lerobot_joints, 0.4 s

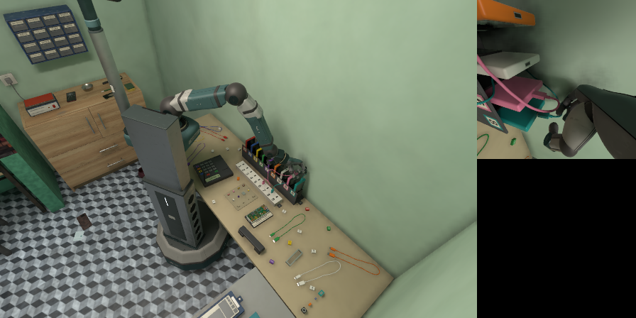R joints 79 63 92 -34 -63, 173 -681 201, -42 -64 -64, 84 -55 0, 9, tips 17 30 106, 17 66 108, 6 44 74. Torso joints 806. Base. Camera -754 -691 1249, 64 26 -73, 39 -92 1
{"j1.pos": 78.7, "j2.pos": 62.8, "j3.pos": 91.9, "j4.pos": -33.8, "j5.pos": -63.0, "grip.pos": 10, "thumb_x.pos": 17.3, "thumb_y.pos": 30.3, "thumb_z.pos": 106.4, "index_x.pos": 17.3, "index_y.pos": 65.8, "index_z.pos": 108.3, "middle_x.pos": 6.0, "middle_y.pos": 43.7, "middle_z.pos": 73.9, "t1.pos": 806.2, "forward.pos": 0.0, "left.pos": 0.0, "turn_left.pos": 0.0}

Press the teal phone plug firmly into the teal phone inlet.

{"j1.pos": 79.1, "j2.pos": 64.3, "j3.pos": 89.3, "j4.pos": -32.8, "j5.pos": -63.2, "grip.pos": 9, "thumb_x.pos": 17.3, "thumb_y.pos": 29.5, "thumb_z.pos": 106.3, "index_x.pos": 17.3, "index_y.pos": 63.7, "index_z.pos": 107.8, "middle_x.pos": 5.7, "middle_y.pos": 43.8, "middle_z.pos": 73.9, "t1.pos": 806.1, "forward.pos": 0.0, "left.pos": 0.0, "turn_left.pos": 0.0}
